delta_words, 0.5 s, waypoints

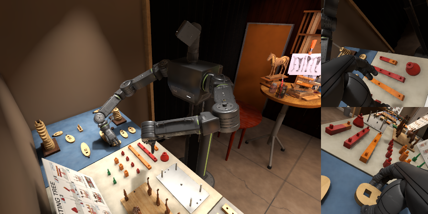R -311 776 848, 22 97 11, 57 -4 -82, 35, tips 13 15 104, 20 63 105, 5 62 105, -8 34 54, -18 33 49. L -54 587 610, 1 100 0, 18 0 -98, 55, tips 13 -5 104, 20 -73 105, 5 -73 105, -8 -34 55, -18 -33 50. Base. Camera 789, -1 51 86, 100 2 0

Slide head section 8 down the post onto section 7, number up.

R left 2 up 42 near 1 tipaway 2 cw 5 tipleft 1 close 16t501514498i499491499m500494499r500500496l501500497 L left 1 open 1t500500500i500501500m500501500r500500500l500500500 B500500500
